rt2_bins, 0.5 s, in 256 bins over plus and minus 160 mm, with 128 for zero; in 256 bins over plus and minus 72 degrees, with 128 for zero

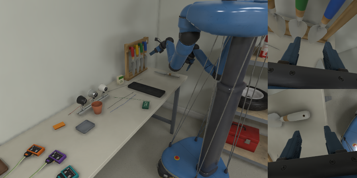R 476 -203 132, 33 5 -94, -86 -41 -32, 52. L 711 20 255, 74 28 -62, 44 -89 12, 52. Base. Camera -664 994 779, 76 -42 -49, -49 -87 -1

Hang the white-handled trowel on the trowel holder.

0 162 132 110 149 139 74 114 46 155 73 96 156 128 114 128 128 128
